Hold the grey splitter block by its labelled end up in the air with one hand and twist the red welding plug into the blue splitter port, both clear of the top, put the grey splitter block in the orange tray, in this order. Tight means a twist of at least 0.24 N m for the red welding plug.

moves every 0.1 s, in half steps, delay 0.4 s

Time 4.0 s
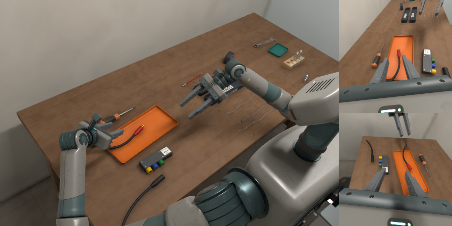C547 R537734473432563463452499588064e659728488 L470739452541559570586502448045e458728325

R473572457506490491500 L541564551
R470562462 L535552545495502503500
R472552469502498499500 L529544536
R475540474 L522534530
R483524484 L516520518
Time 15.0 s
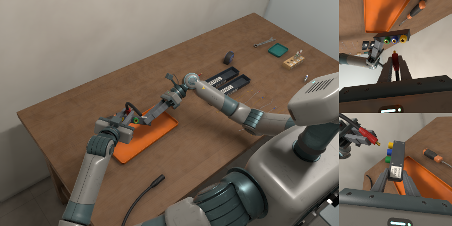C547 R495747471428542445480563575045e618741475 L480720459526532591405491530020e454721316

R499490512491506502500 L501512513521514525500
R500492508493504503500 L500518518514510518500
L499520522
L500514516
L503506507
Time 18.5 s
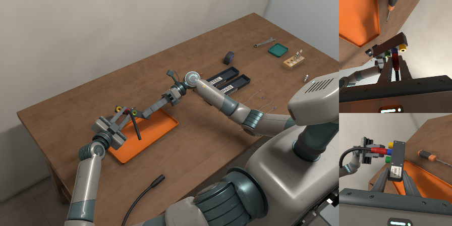C547 R493745477424536446488573567045e618741474 L478730469536516592422451540020e459730323

R503490497500494500500 L502500500497510512500
R502488499500492498500 L501500502497516520500
R504488499500490498500 L502500500496522524500
R504488499501490496500 L502500500495526528500
R504486499501490496500 L502500500495530532500
R504486501501488496500 L502500500494532534500
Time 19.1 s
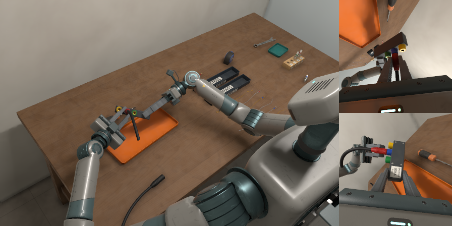C547 R493745477425537446488573567045e617741474 L478730469540518590426449543020e459729324

R504486501501488496500 L501500502494532534500
R504486501501488494500 L502500500494532534500
R504486501501488494500 L502498500494532534500e478460558
R504486501501488494500 L502498499494532534500
R504486501501488496500 L502498499494532534500
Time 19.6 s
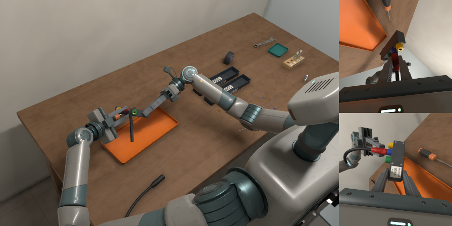C547 R494744478430541442488573567045e614736477 L478730469554531579449438559020e456725332

R504486501501488494500 L502498499494534534500
R503486503501488494500 L502498499494534534500
R503486503501488494500 L502496500494534534500
R503488503501488494500 L502498499494532534500
R503488503501488494500 L502498499494534534500
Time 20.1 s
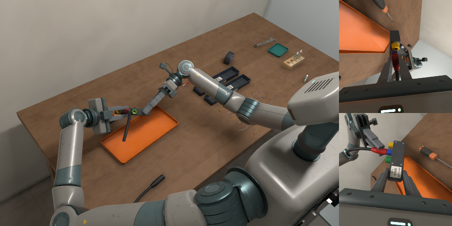C547 R494743479437546438488573567045e610731481 L478730469562548562481432571020e451717344

R503488503501488494500 L502498499495534532500
R503488503501490494500 L502496499495534532500
R501490502501490494500 L502496499495532532500
R503490503501490496500 L502498499495532532500
R501490502501490494500 L502498499495532530500
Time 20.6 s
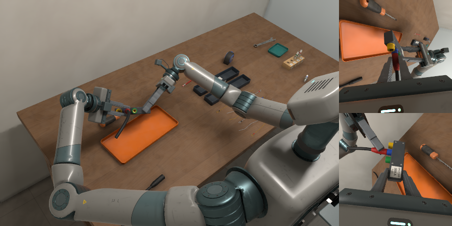C547 R494741481445551434487573567045e605724483 L478730469562565543517435574020e449709356

R503490503501492494500 L502498499496530526500
R501490502501492496500 L502496499496526524500
R504492501501492496500 L502498499497522522500
R502492500 L502498499497520520500
R504492501501494496500 L502498499496520518500
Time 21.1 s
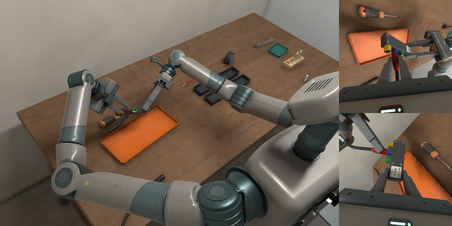C547 R493740482452554431487573567045e599718485 L478730469554580526548445569020e449700368

R504492501501494496500 L502498499496520518500
R504492501501492496500 L504498499496520518500
R502492500 L502498499496518518500
L503496497497514514500e506482520
L505494495
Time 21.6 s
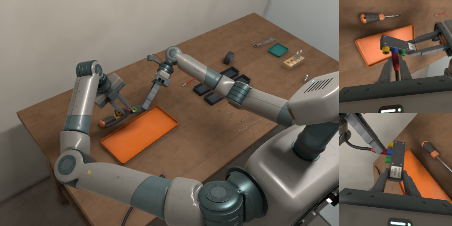C547 R493739483457557430487573567045e595713486 L477730469545588516566455561020e450695375

L505494495
R504496499498498500500
hold
hold
R504496499
